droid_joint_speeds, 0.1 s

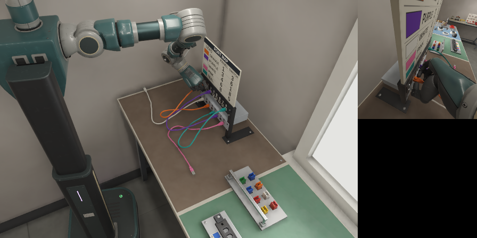R joints -8 93 -42 103 -126 84 18, 210 -612 980, 12 -46 -88, -93 -35 6, 7, tips 17 30 107, 18 60 108, 7 45 63, -11 43 55, -22 42 51. Torso joints 881. Base. Camera -835 -306 1908, 67 -12 -73, -18 -98 0

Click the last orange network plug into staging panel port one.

[-0.01, 0.03, -0.01, 0.04, 0.02, -0.01, 0.03, 0.91, 0.000, 0.000, 0.000, -0.001, 0.015, 0.001, 0.000, -0.006, 0.028, -0.007, -0.009, 0.017, 0.003, -0.010, 0.013, 0.000, 0.000, 0.000, 0.00]
